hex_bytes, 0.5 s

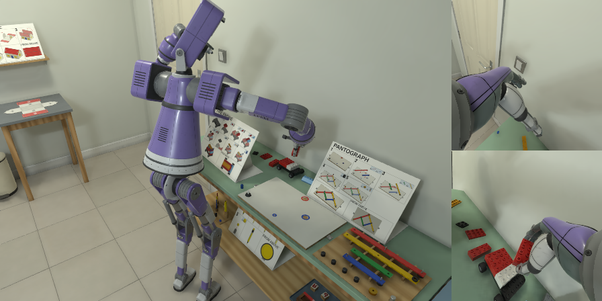R 374 846 1527, -6 95 30, 40 -25 88, 58, tips 15 10 124, 23 83 125, 6 83 125, -10 43 56. L -88 399 1924, 76 65 -2, 3 -6 -100, 96, tips 15 12 123, 21 -106 124, 4 -106 125, -13 -107 122. Base. Camera 981, 0 48 87, 100 1 0

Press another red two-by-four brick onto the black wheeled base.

6D06C19C48C380CC078D4800800800800800800800800800800800800800800800800800800000800800800800800800800800800800800800800800800
